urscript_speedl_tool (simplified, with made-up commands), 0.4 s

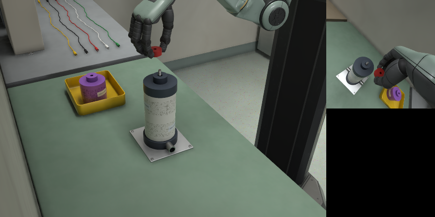R -23 420 912, -1 100 1, -76 0 -65, 28, tips 20 31 149, 28 78 150, 6 79 150, -16 73 146. Camera 1516, 0 56 83, 100 0 0

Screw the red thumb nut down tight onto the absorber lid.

speedl(in_tool([0.086, 0.045, -0.050, 0.00, 0.00, -0.63]), a=5)
rq_move(225)
set_thumb([0.000, 0.000, 0.000])
set_index([0.000, 0.000, 0.000])
set_middle([0.000, 0.000, 0.000])
set_ring([0.000, 0.000, 0.000])
